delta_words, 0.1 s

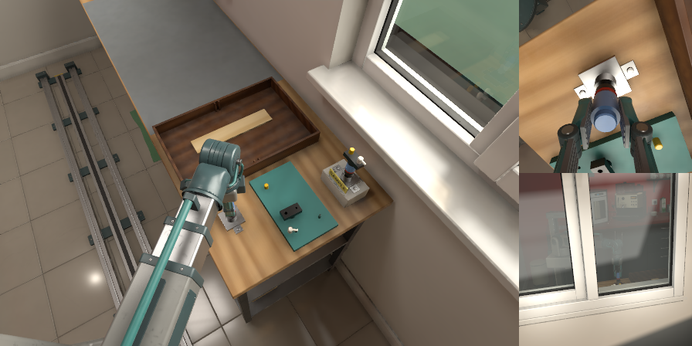R -86 794 388, 0 100 0, -9 0 100, 27. Base. Camera 1659, -1 85 53, 100 1 0

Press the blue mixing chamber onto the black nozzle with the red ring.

R down 7 ccw 1 close 26
